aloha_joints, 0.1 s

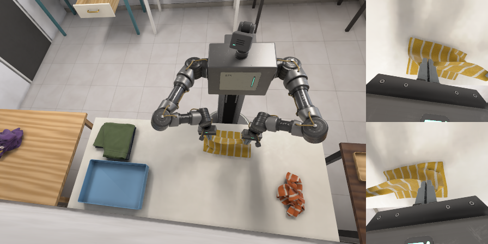R joints 94 26 -113 140 -67 -26 21, 376 -154 977, 18 17 -97, -2 -98 -17, 2. L joints 95 15 -112 131 -65 -22 22, 392 81 977, 16 -17 -97, -3 -98 17, 2. Torso joints 826. Base. Camera 859 -123 2270, -41 -16 -90, -11 99 -12
[1.664, 0.256, -1.949, 2.285, -1.141, -0.381, 0.376, 0.02, 1.649, 0.462, -1.968, 2.440, -1.174, -0.452, 0.360, 0.02, 0.826, 0.000, 0.000, 0.000]

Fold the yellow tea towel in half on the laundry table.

[1.612, 0.228, -1.981, 2.315, -1.151, -0.462, 0.425, 0.00, 1.589, 0.428, -2.001, 2.468, -1.189, -0.546, 0.415, 0.00, 0.826, 0.000, 0.000, 0.000]
